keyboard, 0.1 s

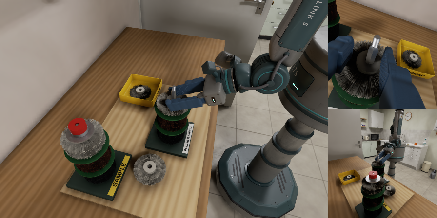R 34 381 414, -85 47 23, 25 -2 97, 43. Camera 1443, 1 74 67, 100 -1 0

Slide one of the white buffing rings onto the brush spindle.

> d3 r7
